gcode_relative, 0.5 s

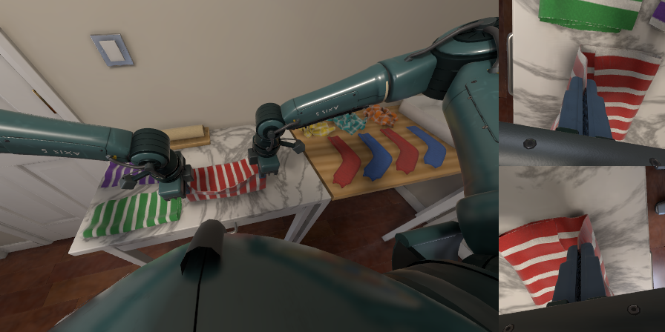R 423 -120 938, 11 0 -99, -99 0 -11, 2. L 409 115 938, 22 -1 -98, 98 0 22, 2. Base. Head -11 49. Camera 106 -15 1352, 65 -13 -75, -20 -98 0

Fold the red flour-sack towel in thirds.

T1 G91 G1 X46.3 Y2.5 Z1.3 A0.2 B5.7 C0.2 S2.9
T2 G91 G1 X44.7 Y1.1 Z0.6 A-0.4 B7.7 C0.1 S3.0
